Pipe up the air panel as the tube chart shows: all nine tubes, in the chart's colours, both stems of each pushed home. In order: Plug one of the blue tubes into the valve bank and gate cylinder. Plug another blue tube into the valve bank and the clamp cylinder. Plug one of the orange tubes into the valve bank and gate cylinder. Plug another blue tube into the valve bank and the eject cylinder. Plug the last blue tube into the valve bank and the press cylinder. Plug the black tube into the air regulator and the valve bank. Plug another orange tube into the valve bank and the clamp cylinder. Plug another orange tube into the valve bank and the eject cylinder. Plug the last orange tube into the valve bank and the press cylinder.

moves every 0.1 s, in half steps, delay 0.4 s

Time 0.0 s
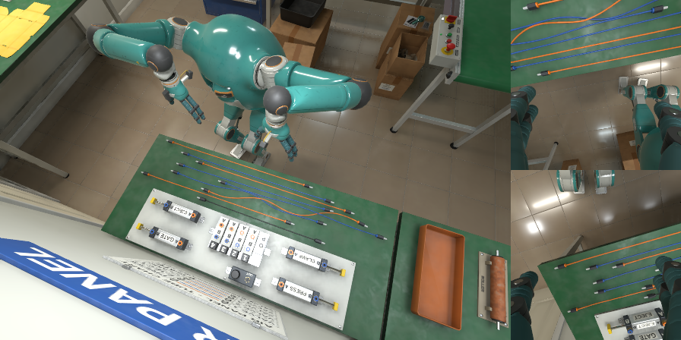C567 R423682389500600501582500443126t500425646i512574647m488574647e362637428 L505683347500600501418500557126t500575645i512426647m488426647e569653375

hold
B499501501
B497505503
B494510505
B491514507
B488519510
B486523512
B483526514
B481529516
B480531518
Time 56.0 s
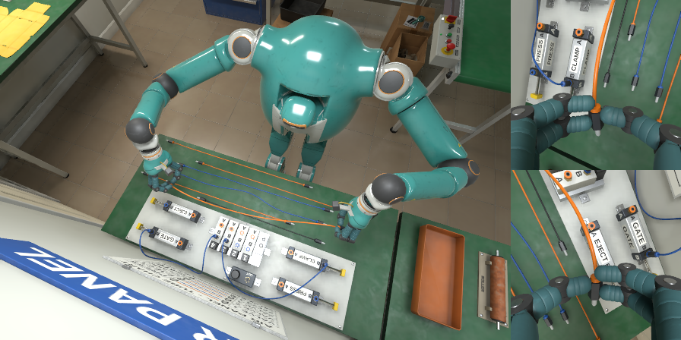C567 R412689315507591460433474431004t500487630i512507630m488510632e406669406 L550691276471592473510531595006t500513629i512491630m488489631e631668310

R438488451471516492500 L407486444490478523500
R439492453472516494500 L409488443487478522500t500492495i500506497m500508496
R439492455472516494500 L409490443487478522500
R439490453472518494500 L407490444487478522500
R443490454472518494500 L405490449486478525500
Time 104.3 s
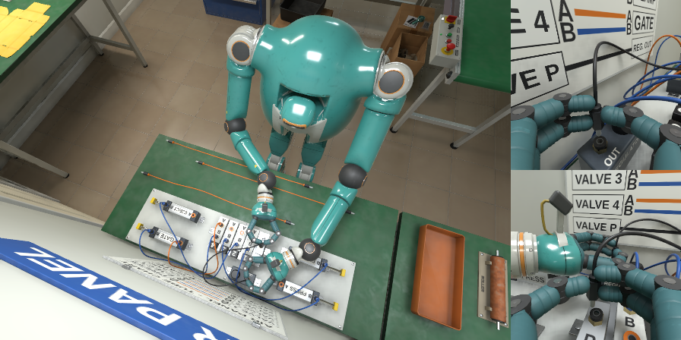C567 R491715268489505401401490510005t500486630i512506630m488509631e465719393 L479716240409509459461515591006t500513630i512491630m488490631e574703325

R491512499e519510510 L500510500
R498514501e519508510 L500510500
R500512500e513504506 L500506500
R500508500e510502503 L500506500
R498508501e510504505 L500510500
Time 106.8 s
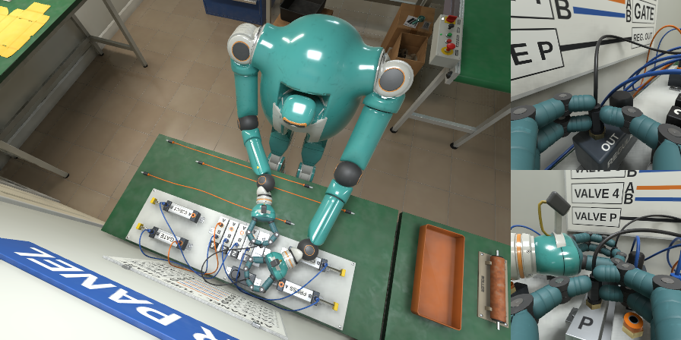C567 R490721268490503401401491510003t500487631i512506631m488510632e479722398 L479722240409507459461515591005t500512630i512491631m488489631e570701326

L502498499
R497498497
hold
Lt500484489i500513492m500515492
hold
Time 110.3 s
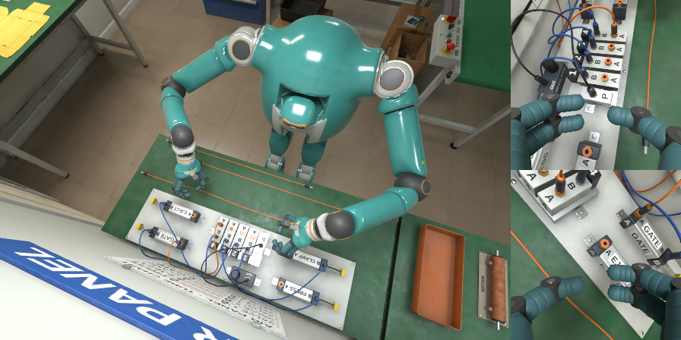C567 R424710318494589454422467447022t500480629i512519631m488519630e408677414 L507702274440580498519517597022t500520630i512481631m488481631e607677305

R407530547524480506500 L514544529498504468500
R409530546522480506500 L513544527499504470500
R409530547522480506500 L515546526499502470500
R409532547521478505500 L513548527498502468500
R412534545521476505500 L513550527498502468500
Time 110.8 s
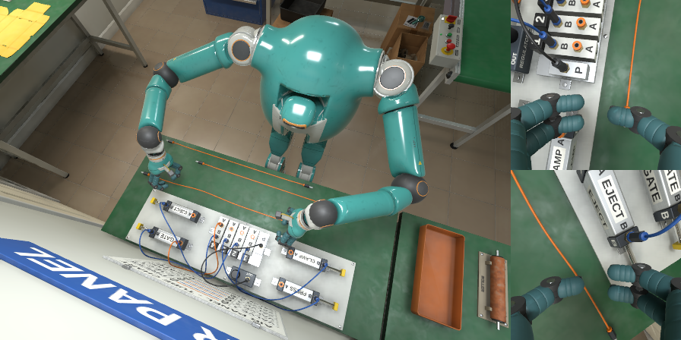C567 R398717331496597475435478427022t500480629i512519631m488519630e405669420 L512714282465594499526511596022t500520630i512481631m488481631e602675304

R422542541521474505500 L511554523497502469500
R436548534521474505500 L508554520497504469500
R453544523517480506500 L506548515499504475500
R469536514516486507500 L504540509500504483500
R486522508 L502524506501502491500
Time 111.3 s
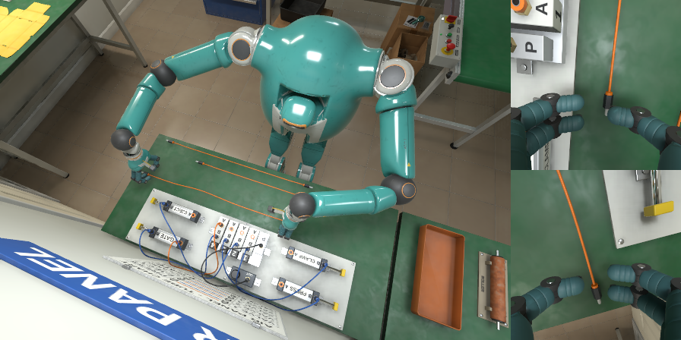C567 R374726344496600493453492412022t500480629i512519631m488519630e404667417 L516727290493600497531505595022t500520630i512481631m488481631e593676304

R496506501503498503500
R500500500
hold
hold
hold
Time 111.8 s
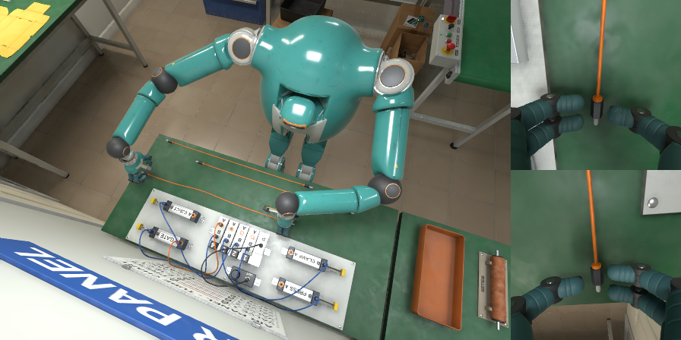C567 R366734348493600503463500407022t500480629i512519631m488519630e405669411 L518736292507600497533501594022t500520630i512481631m488481631e587678305

R501510497499498498500 L500506500
R503518497499494498500 L500514500
R503520497 L500518500502500499500
R499518498 L500518500
R499516498 L500516500
R500512500 L500512500
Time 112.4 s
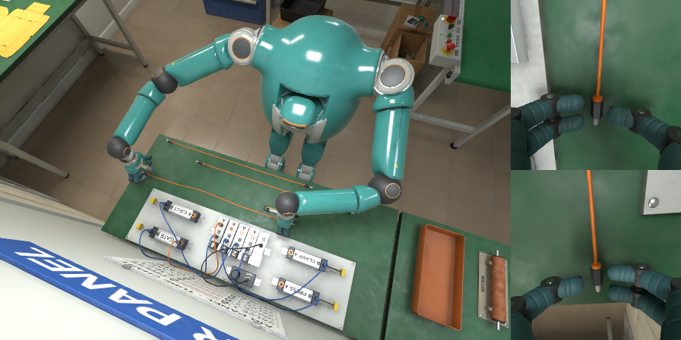C567 R367735347493600503465500407022t500480629i512519631m488519630e406670411 L518737292507600497533501594022t500520630i512481631m488481631e587678305

R500506500
hold
hold
Rt500504500i500496500m500496500 Lt500496500i500504500m500504500
Ri500495500m500495500 Lt500495500i500505500m500505500
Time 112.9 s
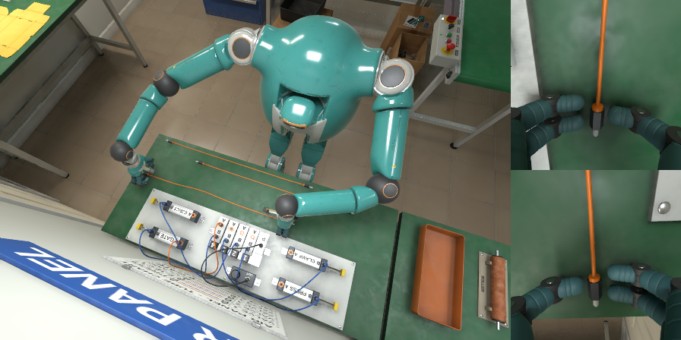C567 R367739347493600503466500406022t500480629i512519631m488519630e406671410 L518741292507600498533500594022t500520630i512481631m488481631e587680306

Rt500504500i500495500 Li500505500m500505500
Rt500503500i500495500m500495500 Lt500497500i500505500m500505500
Rt500503500i500495500m500495500 Lt500497500i500505500m500505500
Rt500503500 Lt500497500i500504500
Rt500501499i500498499m500498499 Lt500498498i500502499m500502499
Rt500501498 Lm500502498
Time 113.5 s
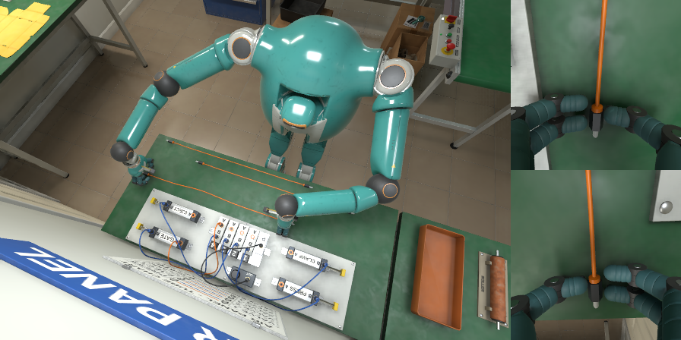C567 R367740347493600503466500406014t500484629i512515631m488515630e406671410 L518741292507600498533500594013t500516630i512485631m488485631e587680306

R500500500t500503498i500498499m500496498 L500500500t500497498i500502499m500504498
R500492500 L500494500
R500484500 L500484500
R502476499i500498499 L496476501i500502499
R506474498500498500500t500503499i500497499m500497499 L494474502t500497499i500503499m500504499
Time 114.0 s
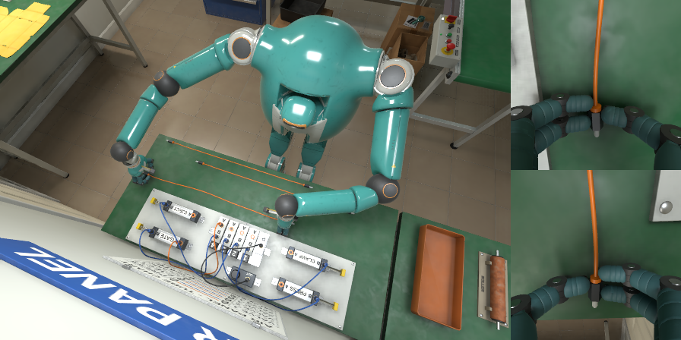C567 R367740347493600503466500406009t500485629i512511630m488512630e406671410 L518741292507600498533500594008t500514629i512489630m488488630e587680306

R504482499t500504499m500496499 L496482501t500496498
Rt500505498i500497499 Lt500495497i500504498m500505498
Ri500496498m500495498 Lt500494497i500504498
Rt500506497m500494497 Lt500495498
Li500503499
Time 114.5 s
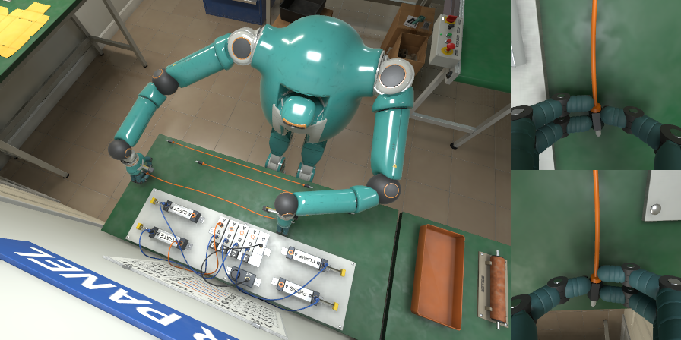C567 R367734347493600503466500406006t500486629i512509630m488511630e405669411 L517736292507600498533500594007t500513629i512490630m488489630e586678305

Rt500504498i500497499m500495498 Lt500496498m500504498
Rm500496498
Rt500503498 Lm500504499
Ri500498499 Lt500497499i500502499
Lm500503499
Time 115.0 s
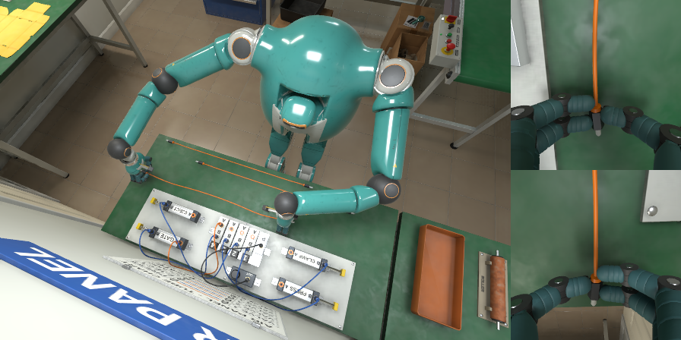C567 R367734347493600503467500406006t500487629i512509630m488511631e405669411 L517735292507600498533500594006t500513630i512491630m488489631e586678305

R502496499498502501500 L500496500m500504498
R509480490494506500500t500505497i500496498m500495498 L505480491498496505500t500494497i500504498m500505497
R519458482487512501500t500506497 L512456482494492511500
R531434471481518501500 L520434473490488519500t500494496m500506497e551474487
R539418463477522502500m500494497 L524420467487484522500i500504498e561468487
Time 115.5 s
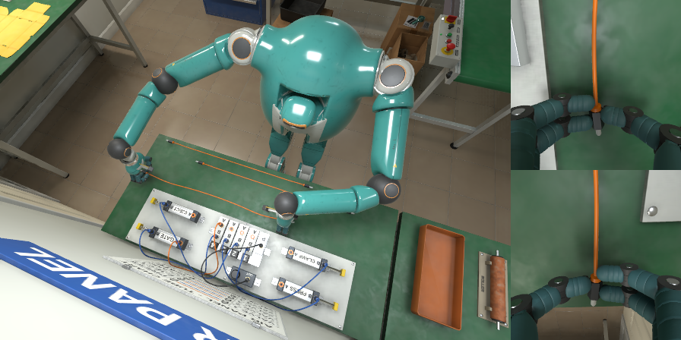C567 R368734347493600503466500406006t500487629i512509630m488511631e405669411 L517735292507600498533500594006t500513630i512491631m488490631e586678305

R542416458474522504500 L525414465486482525500
R543416455472522505500 L524412463484480526500
R543416455471522503500i500495498e494476513 L524416463483480524500
R543416455471522503500i500496498 L524418463482480524500
R543418455471520503500 L522420463482480524500
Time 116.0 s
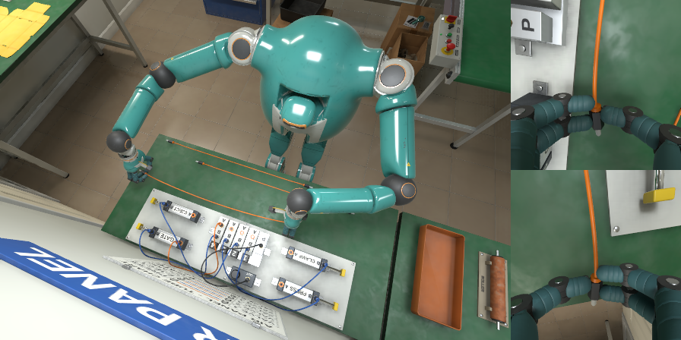C567 R375718339490599488453485413005t500487630i512509630m488511631e403664417 L521719286493599489522512597006t500513630i512491631m488490631e600671302

R545426455468520502500 L523426461483480524500
R543436451466518500500 L523436454483480524500
R545448446467516498500 L522450451483478522500
R549462438467516498500 L523464444482478520500
R551470433464516497500 L525472437482478520500
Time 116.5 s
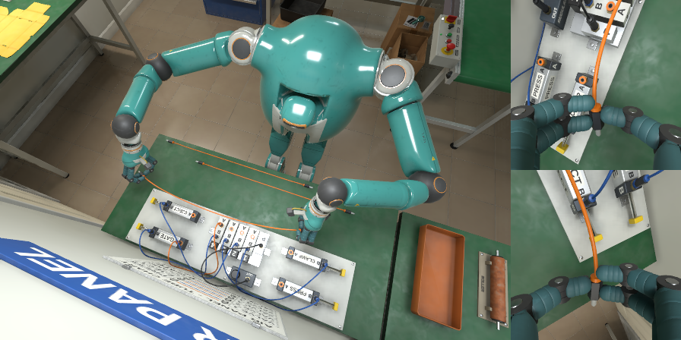C567 R387696326481592465438461432005t500487630i512508630m488511631e402660419 L527696275474592470499531595006t500513630i512491631m488490631e613665302

R554478429466514496500 L525480432484478519500
R555482427466514496500 L525484432484478519500
R554484425466514494500 L524486430482480520500
R556486424465514492500 L524486430482480520500e521508509
R558488428465514492500 L524488435484480519500t500493496i500505497
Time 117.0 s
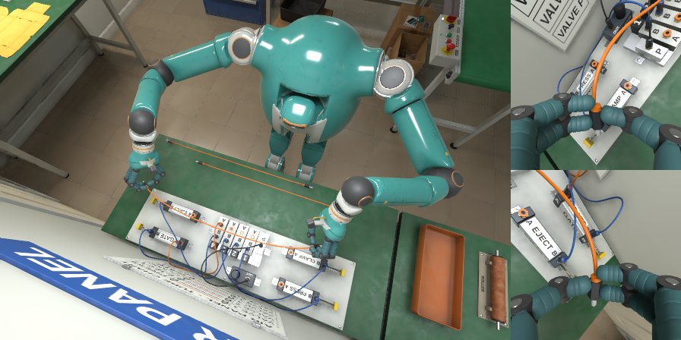C567 R400684309475577441428444458005t500487630i512508630m488511631e405666411 L533685259465579449473543586006t500513630i512491631m488490631e622665305

R560492434467514493500 L520490443484482519500t500494496
R562494444467516493500e542546454 L514494458485486521500i500504498
R565504453468516491500 L505504474485488521500i500505497
R569516473468518489500 L491518499487492522500i500504498
R572528491470518488500 L479526523490496523500
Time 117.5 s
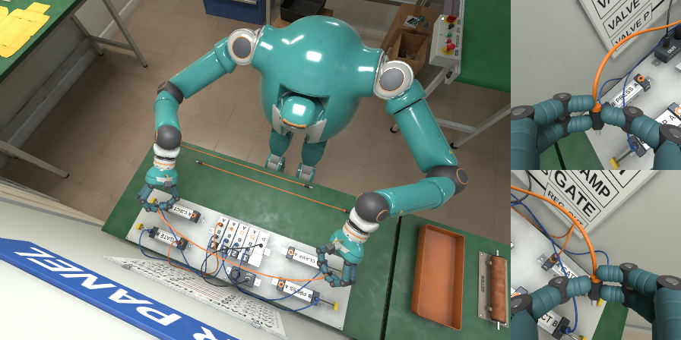C567 R415680289470557424421440487005t500487630i512508630m488511631e413679396 L539681240464563432449548572006t500513630i512491631m488490631e626668308

R577534504470520488500t500507496i500495497m500493497 L470534544491500525500
R578534512471522488500t500506497i500496498m500494497e574572497 L466538556491502525500
R579538516473522487500t500507496m500493497e577566500 L466540561491504527500
R580538518473522487500t500506497m500494497e584562501 L463540564491508527500
R578540519475524486500e591556503 L465542563493510526500
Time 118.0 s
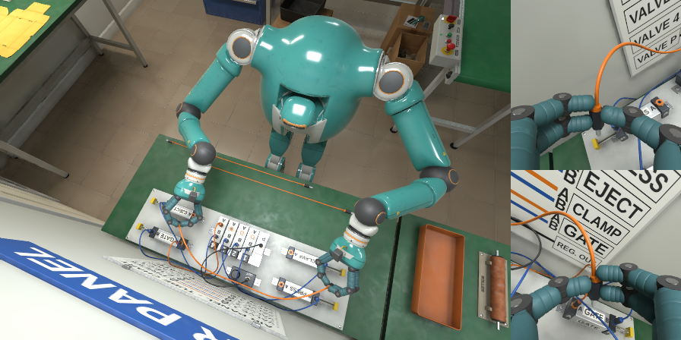C567 R433683280461536416416449517005t500487630i512508630m488511631e429697389 L537684239458547422434543562006t500513630i512491631m488490631e627681314

R576544519475526486500e593548502 L466544563496510527500
R569550516476526488500e589540502 L470552555496510527500
R557560510479528489500e584532501 L470562544496508527500
R534562500480526493500e566518500 L475564523494506524500
R514562492481522495500e546508497 L478566504495504519500
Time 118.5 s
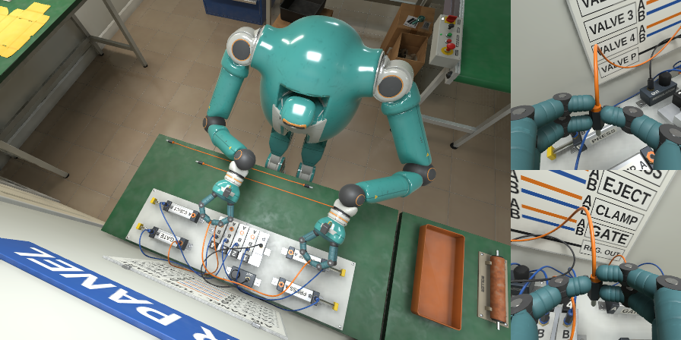C567 R454694284446522419417468546005t500487630i512508630m488510631e453713390 L527695256443529423429530564006t500513630i512491631m488490631e626701329

R499560487486516497500 L481564495497500514500
R490548487490508497500 L486550491497498510500
R490526491493504498500 L493526492
L497510497
hold
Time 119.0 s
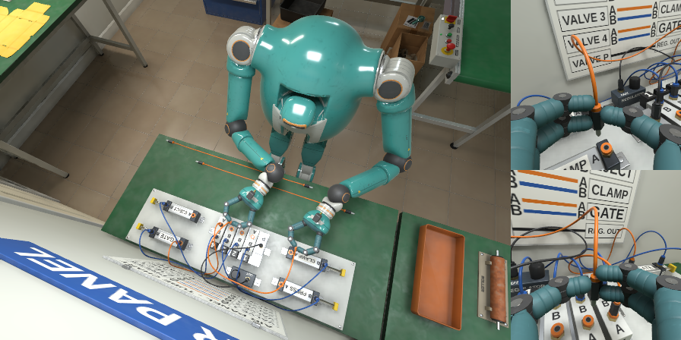C567 R464710285430512430429485569005t500487630i512508630m488510631e469718389 L520711263434512426427517567006t500513630i512491631m488490631e619716348

hold
R497506499 L498502501
R495512498 L498506501
R496516500 L498510501
R498514501 L500508500
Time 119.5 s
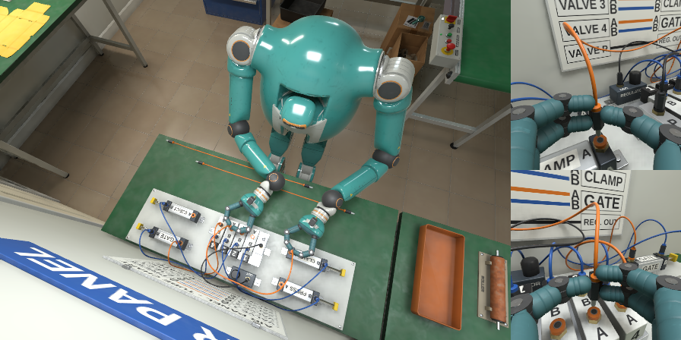C567 R463715284428509431431488571005t500487630i512508630m488510631e470718389 L518716262435509425426516566006t500513630i512491631m488490631e616718350

R500512500 L500508500
R500508500 L502508499
R500508500 L502508499
R500508500 L500508500
R500508500t500507496i500496498
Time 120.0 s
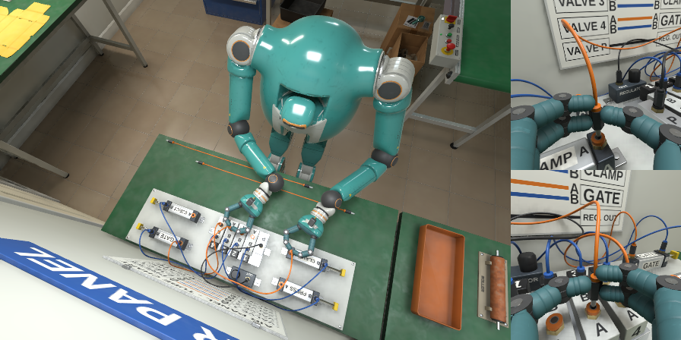C567 R462718284428509431431488571005t500487630i512508630m488510631e470718389 L518718262435509425426516566006t500513630i512491631m488490631e615719352

Ri500495498m500493497 L500506500i500505497
R500506500502500499500t500508495i500494497m500492496 Lt500493496m500507497
Lt500492495i500506496m500507496
Rt500509495 Li500506497m500508496
hold
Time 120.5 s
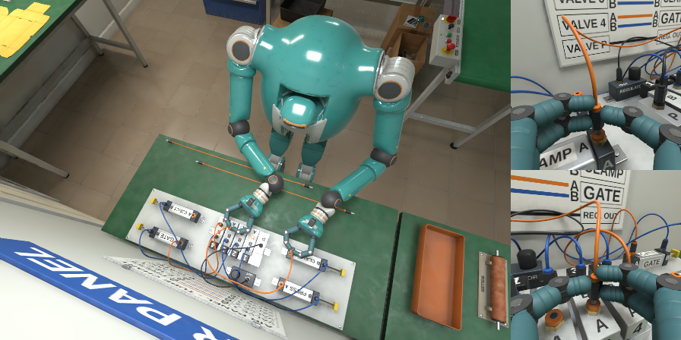C567 R462719284428509431431488571005t500487630i512508630m488510631e470718389 L518719262435509425426516566006t500513630i512491631m488490631e614719352

hold
R500502500t500511494i500492496m500490495 Lt500490494i500508496m500509495
R500504500t500516489i500488493m500486492 L502508499t500484490i500512493m500514492
R500512500t500519486i500486490m500483489 L502514499t500481487i500514491m500516490
R500520500i500486491 L502522499i500515491m500517490
R501528502t500519486i500486491m500482489 L500526500t500481486
R501534502 L502534499i500515490
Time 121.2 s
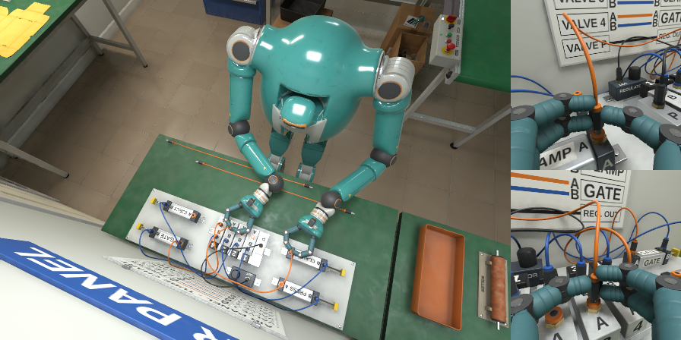C567 R462720284428509431431488571004t500487630i512507630m488510631e470718390 L518719262434509425427516566005t500513630i512491631m488490631e614720352

R500532500 L502536499
R498534501 L501530497
hold
R498532501
R498522501 L501520497
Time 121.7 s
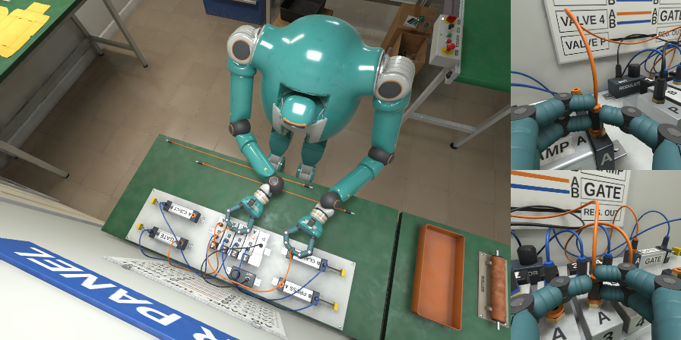C567 R462721284428507431431489571003t500488630i512507630m488511632e471718390 L518721263434507425427516566004t500511630i512491631m488489631e612720354

R498512501 L501510497
R498504501 L501502497
R498500501e493498498 L501498497e508494493
hold
hold
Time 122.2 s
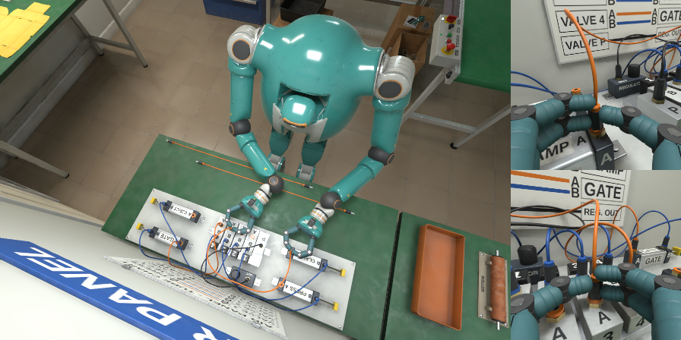C567 R462721284428509431431489571003t500488631i512507630m488511632e471718390 L518721263434508425427516566004t500511630i512491631m488489631e613720354

R498500501
hold
L502498499
hold
Rt500520485i500486491m500481489
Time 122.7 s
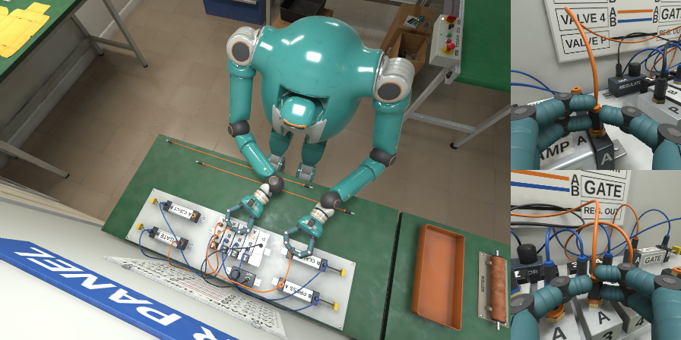C567 R462721284428510431431488571003t500488631i512506630m488510632e470719390 L518721262435509425426515566004t500512630i512492631m488489631e614720353

L500498500
Rm500482489 Lm500518489
R500502500t500514490i500492494m500488492 L500502500500500500500t500487490i500509493m500512492
R500506500t500502495i500504498m500499496 L500504500t500499497i500497497m500501497
Rt500493499i500512500m500508498 Lt500507499i500489499m500493499
R500506500502500499500t500491500i500513501m500509499 Lt500509500i500488500m500491500
Rt500491501i500512501m500509500 Lt500509501i500490502m500490501
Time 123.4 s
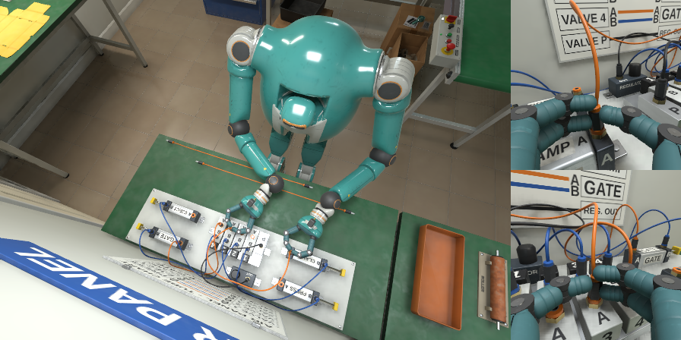C567 R462721284428510431431488571003t500488631i512506630m488510632e470718390 L518721262435509425426515566004t500512630i512493631m488489631e614720353

R504504505502498499500t500496500i500505501m500504501 L501504504t500504500i500496501m500496500
R517496517506496500500i500501500 L515496518503502497500t500501500m500499500
R529486531511492502500 L528488534505504491500t500499500
R533474534519484503500t500501500 L531478535505502485500
R525470531525478503500 L528472532505500481500
